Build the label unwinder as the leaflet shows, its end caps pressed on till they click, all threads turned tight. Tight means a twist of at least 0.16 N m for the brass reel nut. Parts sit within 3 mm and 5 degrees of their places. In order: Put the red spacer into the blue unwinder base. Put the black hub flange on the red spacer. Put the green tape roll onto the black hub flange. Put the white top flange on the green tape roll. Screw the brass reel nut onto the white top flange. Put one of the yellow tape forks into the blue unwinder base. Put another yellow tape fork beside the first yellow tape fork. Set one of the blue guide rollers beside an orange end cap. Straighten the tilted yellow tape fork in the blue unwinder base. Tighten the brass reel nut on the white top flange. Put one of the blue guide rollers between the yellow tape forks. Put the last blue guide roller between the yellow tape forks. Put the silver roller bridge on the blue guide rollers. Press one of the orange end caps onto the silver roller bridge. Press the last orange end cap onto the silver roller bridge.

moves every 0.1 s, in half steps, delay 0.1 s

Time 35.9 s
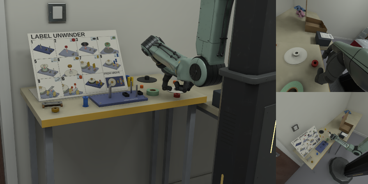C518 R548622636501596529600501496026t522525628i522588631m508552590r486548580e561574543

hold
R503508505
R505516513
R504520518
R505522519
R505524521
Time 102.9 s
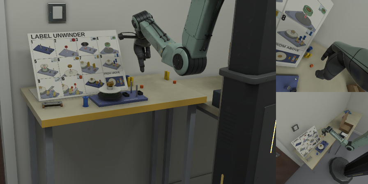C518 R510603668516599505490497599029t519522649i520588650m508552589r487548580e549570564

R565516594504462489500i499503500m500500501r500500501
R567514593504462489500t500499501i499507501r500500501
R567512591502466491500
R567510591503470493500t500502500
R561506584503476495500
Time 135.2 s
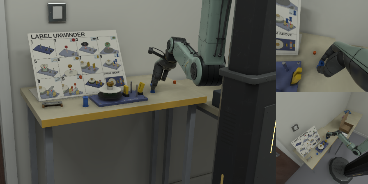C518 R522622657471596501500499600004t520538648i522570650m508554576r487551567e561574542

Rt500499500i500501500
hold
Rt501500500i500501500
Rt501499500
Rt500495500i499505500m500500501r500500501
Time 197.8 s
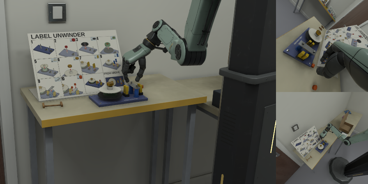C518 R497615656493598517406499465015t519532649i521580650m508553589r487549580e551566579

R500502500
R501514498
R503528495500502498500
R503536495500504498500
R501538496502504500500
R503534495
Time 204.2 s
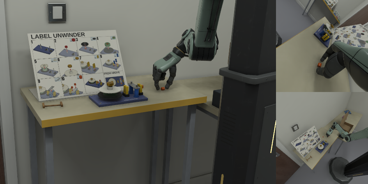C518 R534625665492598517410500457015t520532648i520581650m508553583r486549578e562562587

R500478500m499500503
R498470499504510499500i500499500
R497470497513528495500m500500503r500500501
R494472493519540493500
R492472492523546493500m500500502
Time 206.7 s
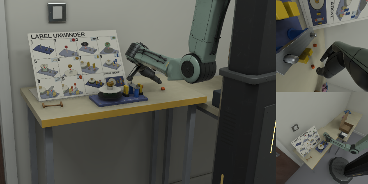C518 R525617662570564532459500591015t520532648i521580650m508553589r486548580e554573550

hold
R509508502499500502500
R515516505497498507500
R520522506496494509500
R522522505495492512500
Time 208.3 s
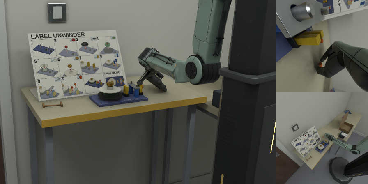C518 R532627664562572531455500589011t520535648i520579650m508553589r486548580e558573547

Ri501494500
Rt500504500i501493500
Rt500504500i501493499
Ri501492499
Rt500499500i501497499
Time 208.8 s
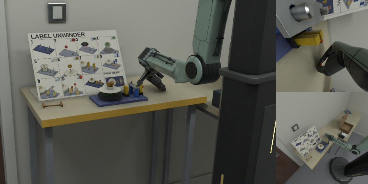C518 R532626664562572532454500589003t520541649i521573651m508553589r486548580e558573547

Rt500505498i501492497m500500499r500500499
R502504500t501511497i502487496m500500496r500500496
R502502500t502516495i503484495
R502492500m500500496r500500496
R502482500499500502500m500500496r500500497
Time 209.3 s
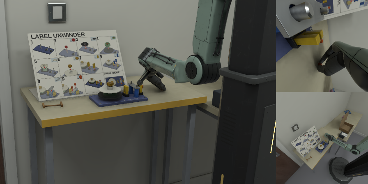C518 R532626664562572532454500589001t519542648i521570650m508553586r486548577e558573547

R502476501493500512500t502512497i502487496m500500496r500500497
R505480503487500524500t501507498i500492498m500500496r500501497
R507484504483500533500i500493498m500500496r500501497
R509488504482500537500t502509497i501491497r500501497
R510490506480500538500t502510497i502489496m500500497r500501497
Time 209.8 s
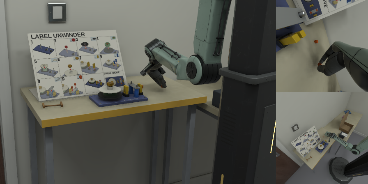C518 R533622664549583525454500589001t519541648i521570651m508553580r486549572e559573547

R510494506480500538500t502512497i502488496m500501497r500501497
R510496508480500538500t502514496i502487496r500501498
R510498506480500538500t502515495i502486495r500501499
R510500506480500538500
R512500507480502538500
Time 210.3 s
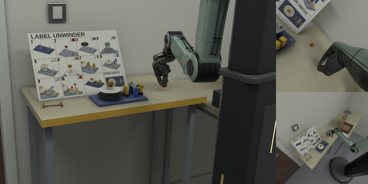C518 R534621665516598508454500589001t520542648i521570650m508554576r486551568e560573552

R512502505480502538500
R510504506481500540500
R510506506479500540500
R510504506480500538500
R510506506480500538500
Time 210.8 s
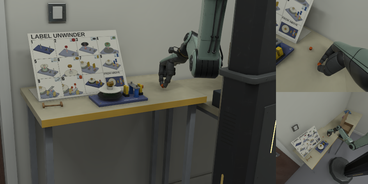C518 R535622666479597489454500589001t520542648i521569650m508554576r486551568e562571562

R509508504480500538500
R509508504480500538500
R507510504480500538500
R507514504481500533500
R507514503484500528500
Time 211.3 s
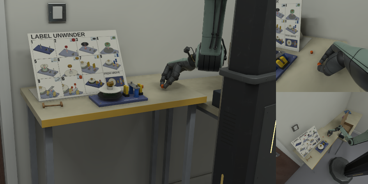C518 R536623666447580472453500588000t520542648i521569650m508554576r486551568e568568574

R502508501490502519500
R500502500
Rt502512496i502489496
Rt502507498i501493498
Rt502506499i501495499
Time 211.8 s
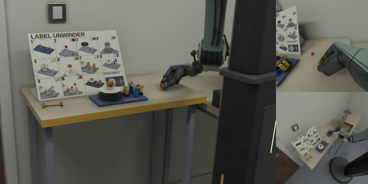C518 R536625667436569466454500589000t520542648i521569650m508554576r486551568e571565580

hold
Ri501494498m500500501
Rt500506498
hold
R500504500
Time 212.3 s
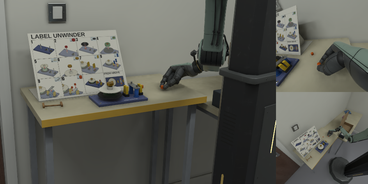C518 R536625666436569466454500589001t521542649i522570650m508554577r486551568e571565580

R500508500
R500508500
R500506500
R500506500
R500506500
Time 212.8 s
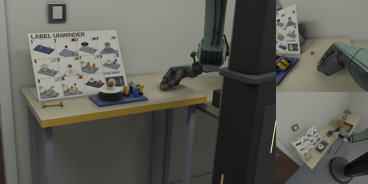C518 R536626666436569466454501589001t521542648i522570650m508554577r486551568e571565580

hold
Rt499508498i501492498
Rt499509497i501491497m500500499
Rt499511497i501489497
R500500500t500512496i502488496
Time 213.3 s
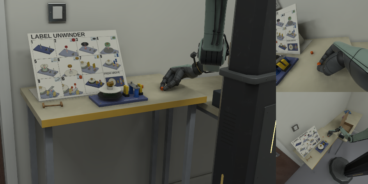C518 R536627666436569466454500589001t522542648i521570650m508554577r486551568e571565581

hold
Rt500512496i502488496
Rt499507498i501492497
hold
Rt500502500i501497499m500499502r500500502
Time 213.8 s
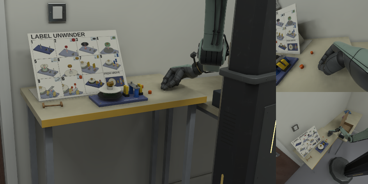C518 R536627667436569466454500589000t521548646i523563648m508554576r486551568e571565581

Rt499492501i499507501m500499506r500499506
Rt499485502i498516502m500500508r501497509
Rt499484502i498516502m500499510r500499507
Rt498486502r500499506
Rt498490501m500499504
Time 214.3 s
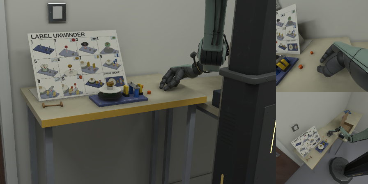C518 R536627667436569466454500589009t521537648i521577650m508553585r487549576e571565581

Rt498493500m500500502
hold
hold
Rt497498500
R500492498t497499500i499500499
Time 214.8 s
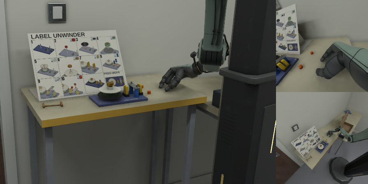C518 R536627667436569466454501589018t520528649i521580650m508552589r486549580e571565581

R500478498502498500500t497500500
R500468502513488493500t500502500
R500466502527474483500t501503500
R501470504536466477500t502503500
R499476502538464477500t501502500
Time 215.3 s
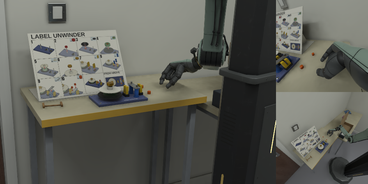C518 R537621667444576468446495584017t518529649i520580650m508552590r486549580e570566580

R498480500536462477500
R498482499535462475500
R498480499538464477500
R497482497538464477500
R492484494538462477500
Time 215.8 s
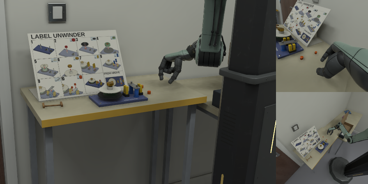C518 R538616668472595485418485555016t519531649i520580650m508552590r486549580e568566579

R489486490536462477500
R485488487536464477500
R482494486538464477500
R482506484534466478500
R484514485530470481500
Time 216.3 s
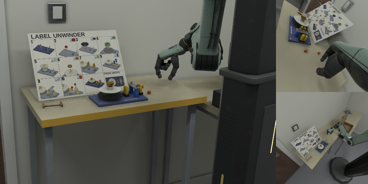C518 R535613666495599515402492518016t519531649i520580650m508552590r486549580e564569572

R491512490520482487500
R497506497
hold
hold
hold
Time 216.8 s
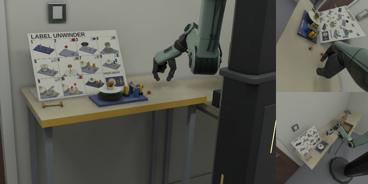C518 R534615665502596530400501504016t519531649i520580650m508552590r486549580e562570567

hold
R492492492500504500500
R481484482500508500500
R466478467500518502500
R451476456500530502500
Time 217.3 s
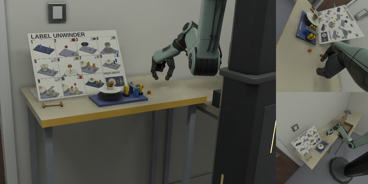C518 R531613662503596529400500509016t519531649i520580650m508552590r486549580e562571564

R442488448500536500500
R445504449500534500500
R460520462500524502500
R477526479500514502500
R490518492
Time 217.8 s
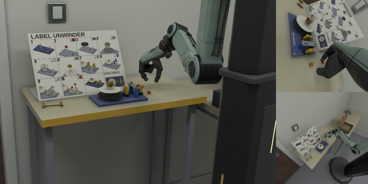C518 R518613650511596527407500536016t519531649i520580650m508552590r486549580e560573547

hold
hold
R500500500
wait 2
R500514500
R500530498500502500500
